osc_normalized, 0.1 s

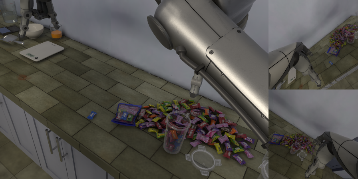R 642 -215 443, 1 4 -100, 100 -1 1, 104, tips 9 -10 133, 25 112 135, 7 113 135, -11 113 131. L 581 263 428, 0 0 -100, -100 5 0, 64, tips 9 5 134, 17 -103 137, 7 -47 81, -11 -44 71. Camera 222 -321 697, 67 45 -60, 59 -80 6

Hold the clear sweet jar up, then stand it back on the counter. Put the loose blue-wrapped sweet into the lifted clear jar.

[0.032, -0.009, -0.107, 0.100, -0.031, -0.043, -1.00, 0.000, 0.000, 0.000, 0.000, 0.000, 0.000, 0.000, 0.000, 0.000, 0.000, 0.000, 0.000, 0.070, -0.019, -0.109, -0.001, -0.010, -0.108, -0.07, 0.000, 0.000, 0.000, 0.000, 0.000, 0.000, 0.000, 0.000, 0.000, 0.000, 0.000, 0.000]
